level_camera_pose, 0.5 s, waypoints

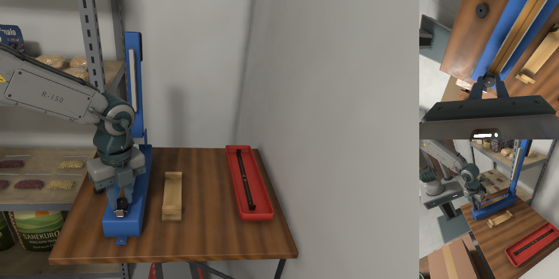R -173 486 496, -1 100 0, 79 1 62, 26. Base. Camera 575, 4 53 85, 100 -7 0
R457621374499600500579501562026 B500500500

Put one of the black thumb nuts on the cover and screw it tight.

R457622374500600500591500459018
